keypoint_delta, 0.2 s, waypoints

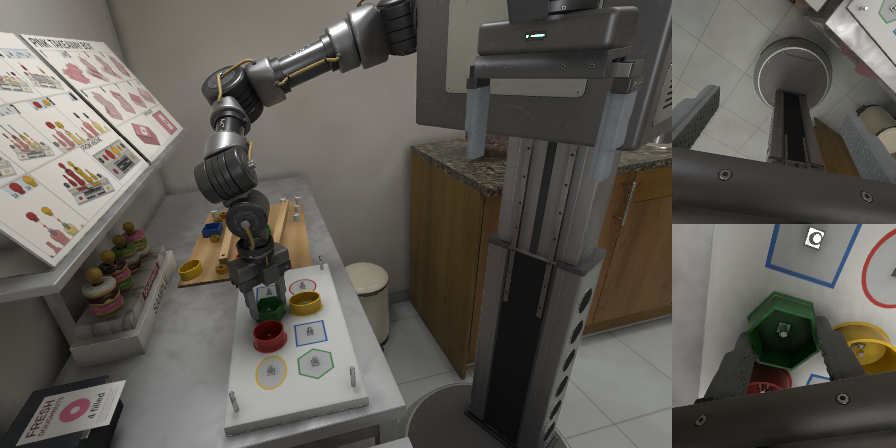R -177 460 589, 0 100 0, 76 0 65, 54. L 184 111 350, 0 100 0, -61 0 79, 110. Base. Camera 506, -4 44 90, 100 8 0

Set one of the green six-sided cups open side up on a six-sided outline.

R500501499490500491512500510 L500500500 B500500500
